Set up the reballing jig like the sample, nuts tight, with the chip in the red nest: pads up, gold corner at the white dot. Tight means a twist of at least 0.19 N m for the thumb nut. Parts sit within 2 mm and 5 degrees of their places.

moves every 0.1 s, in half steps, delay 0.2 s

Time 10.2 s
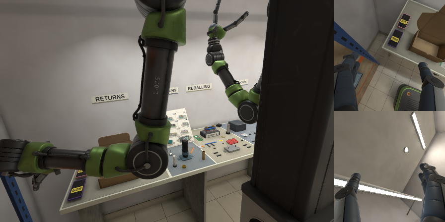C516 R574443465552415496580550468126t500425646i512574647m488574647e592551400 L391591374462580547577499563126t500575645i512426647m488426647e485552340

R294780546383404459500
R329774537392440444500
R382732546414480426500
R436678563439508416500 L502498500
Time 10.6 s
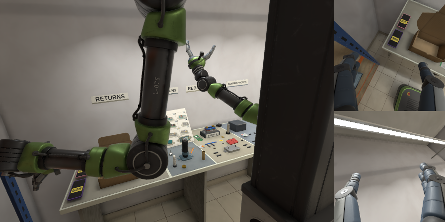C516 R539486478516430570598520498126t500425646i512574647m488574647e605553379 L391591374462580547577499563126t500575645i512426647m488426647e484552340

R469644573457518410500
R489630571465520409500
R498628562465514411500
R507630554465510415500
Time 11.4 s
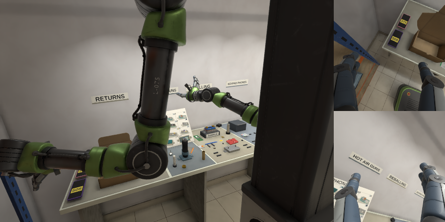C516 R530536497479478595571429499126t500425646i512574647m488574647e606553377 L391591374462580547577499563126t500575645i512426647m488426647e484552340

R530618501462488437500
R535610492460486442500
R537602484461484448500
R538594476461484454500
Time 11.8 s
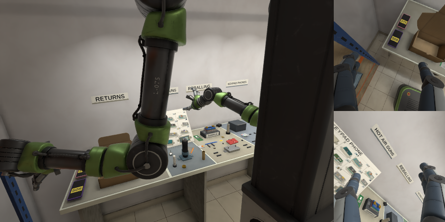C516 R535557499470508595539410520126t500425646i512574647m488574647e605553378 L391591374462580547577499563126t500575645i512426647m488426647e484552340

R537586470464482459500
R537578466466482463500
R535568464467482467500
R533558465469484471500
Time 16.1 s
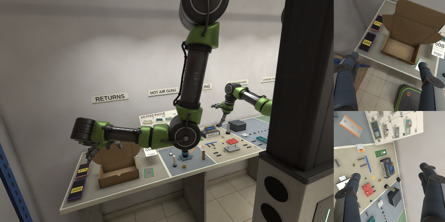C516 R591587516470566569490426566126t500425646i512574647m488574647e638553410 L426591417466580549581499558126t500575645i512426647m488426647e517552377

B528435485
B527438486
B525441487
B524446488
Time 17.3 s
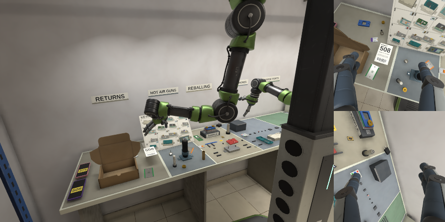C516 R650588555475566571496426567126t500425646i512574647m488574647e687553445 L477590471470580552586500551126t500575645i512426647m488426647e564552423

hold
hold
hold
hold
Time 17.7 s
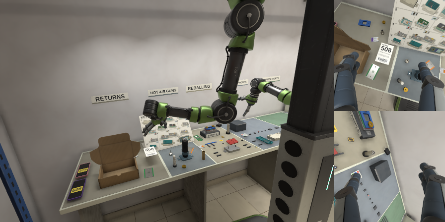C516 R648587554476566571495426567126t500425646i512574647m488574647e686553445 L475591470470580552586499551126t500575645i512426647m488426647e563552422

hold
hold
hold
hold
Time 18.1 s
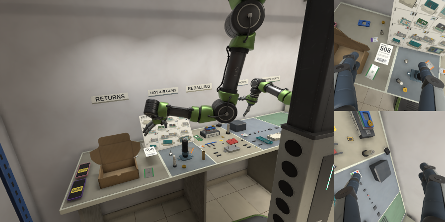C516 R649587554476566571496426567126t500425646i512574647m488574647e686553445 L476590470470580552586500551126t500575645i512426647m488426647e563552423

hold
hold
R495510492496498498500t500503500i500497500m500497500
R484524483491498495500t500512500i500489500m500489500
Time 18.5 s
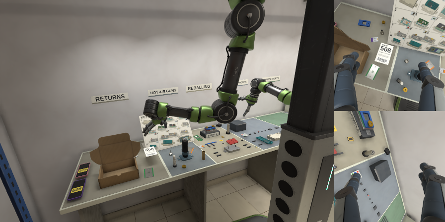C516 R649587554476566571496426567126t500425646i512574647m488574647e686553445 L476591470470580552586499551126t500575645i512426647m488426647e563552423

R467550467483494488500i500488500m500488500
R451572455474492482500t500511500i500489500m500489500
R440590446468488479500t500510499i500490499m500490499
R434598444466488477500t500511500i500489500m500489500
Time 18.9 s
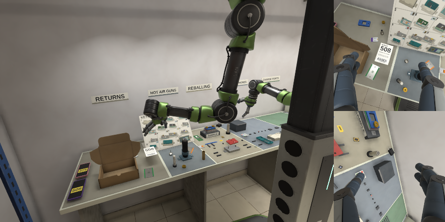C516 R644594550478573565490432573108t500437646i512562647m488561647e686553447 L476590470470580552586499551126t500575645i512426647m488426647e563552423

R434604442464486477500t500511500i500489500m500489500
R436608444464484477500t500512499i500488499m500488499
R440612446462484480500t500511496i500488496m500489496
R445616449460484480500t500512491i500488491m500488491
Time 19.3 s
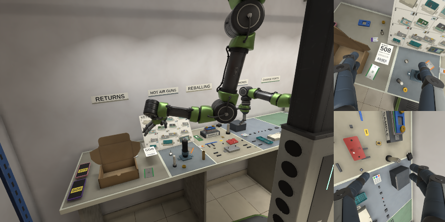C516 R633612541484586548476450583082t500450646i512549647m488549647e682553454 L476591470470580552586499551126t500575645i512426647m488426647e563552423

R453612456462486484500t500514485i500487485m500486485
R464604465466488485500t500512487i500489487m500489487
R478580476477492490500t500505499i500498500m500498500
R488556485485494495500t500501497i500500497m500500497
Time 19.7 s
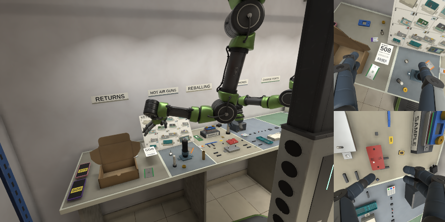C516 R625631533491596527465471589049t500466633i512532633m488532633e673550465 L476591470470580552586499551126t500575645i512426647m488426647e563552423

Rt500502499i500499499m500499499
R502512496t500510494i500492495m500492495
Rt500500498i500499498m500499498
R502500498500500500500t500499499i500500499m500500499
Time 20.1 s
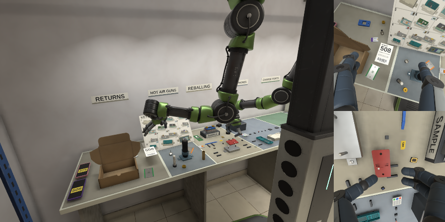C516 R623638531492597521462478590043t500470630i512530631m488530631e669549470 L476591470470580552586499551126t500575645i512426647m488426647e563552423

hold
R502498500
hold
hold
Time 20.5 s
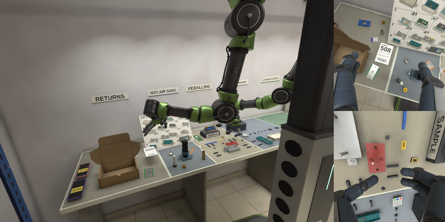C516 R623638531492598521462478590043t500469629i512530631m488530631e669549470 L476591470470580552586499551126t500575645i512426647m488426647e563552423

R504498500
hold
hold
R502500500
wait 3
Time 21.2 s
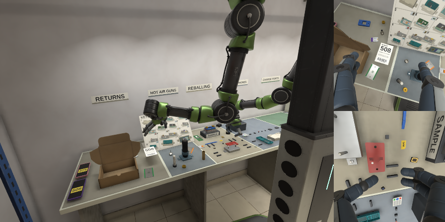C516 R623638531492597521462478590043t500469629i512530631m488530631e669549470 L476591470470580552586499551126t500575645i512426647m488426647e563552423

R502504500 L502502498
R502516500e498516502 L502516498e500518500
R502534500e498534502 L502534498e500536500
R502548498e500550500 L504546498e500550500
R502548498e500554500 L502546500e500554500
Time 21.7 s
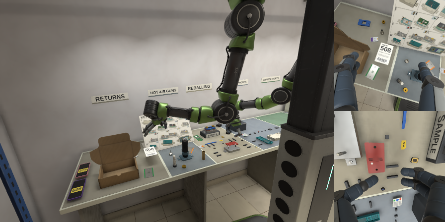C516 R623640531492597521462478590043t500469629i512530631m488530631e668550471 L476593470470580552586499551126t500575645i512426647m488426647e563554423

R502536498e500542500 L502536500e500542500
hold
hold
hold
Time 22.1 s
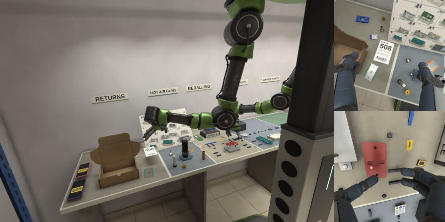C516 R623647531492598521462478590043t500469629i512530631m488530631e669558470 L476600470470580552586499551126t500575645i512426647m488426647e563561423

hold
R499502492494502499500
R495504486487502495500
R487506475477504492500
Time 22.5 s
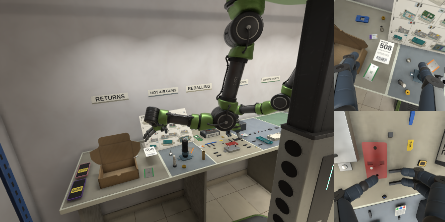C516 R623647531493598520462478590043t500469629i512530631m488530631e669558471 L476600470470580552586499551126t500575645i512426647m488426647e563561423

R485510465469506489500
R483514468471506491500
R487520473477504492500
R494524484485502495500 L504498498
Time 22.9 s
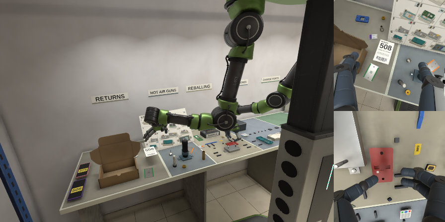C516 R621649526498600506464494593043t500469629i512530631m488530631e663555477 L476600470470580552586499551126t500575645i512426647m488426647e563561423

R499524492
R502522496
R504518498
R502512498
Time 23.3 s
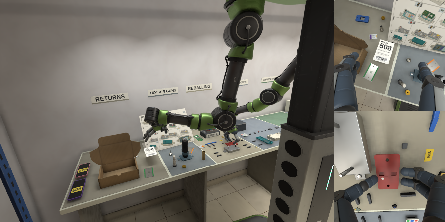C516 R620653524500600500465500594043t500469629i512530631m488530631e658551483 L476600470470580552586499551126t500575645i512426647m488426647e563561422

R502508498
hold
R502502500
hold
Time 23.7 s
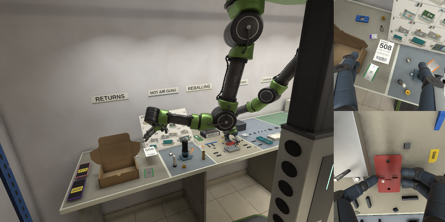C516 R620655524500600500465500594043t500469629i512530631m488530631e657550485 L476600470470580552586499551126t500575645i512426647m488426647e563561422

hold
hold
Rt500504501i500496500m500496500
Ri500495500m500495500
Rt500504500i500498500
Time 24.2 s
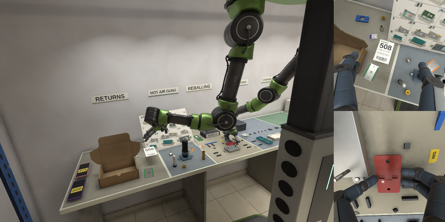C516 R620655524500600499465501594043t500469629i512530631m488529631e657550485 L476600470470580552586499551126t500575645i512426647m488426647e563561423

Rt500505500i500501500m500500501
Rm500501500
Rt500505500
Rt500501500i500499500m500499500
Rt500502499i500497499m500496499
Rt500503499i500496499m500495499
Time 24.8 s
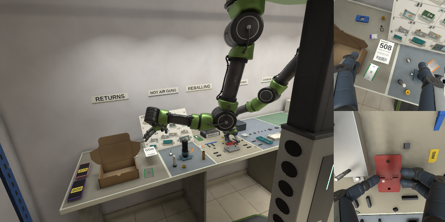C516 R620655524500600499465501594039t500473629i512530631m488528631e657550485 L476600470470580552586499551126t500575645i512426647m488426647e563561423

hold
Rm500496499
hold
hold
R504500496
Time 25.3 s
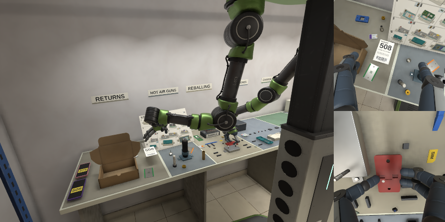C516 R620655525500600500465500594039t500473629i512529630m488528631e657550485 L476600470470580552586499551126t500575645i512426647m488426647e563561423

R504496498
R504484498
R502470498
R502454498502500502500
R504442498504498502500t500505498i500497499m500495499
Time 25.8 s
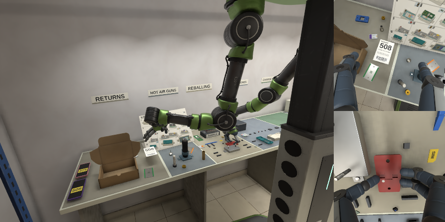C516 R620654524500600500465500594038t500473629i512528630m488527631e658551483 L476600470470580552586499551126t500575645i512426647m488426647e563561423

R506442499508490503500
R508448499512482503500
R512460501519472504500
R516468502524466504500
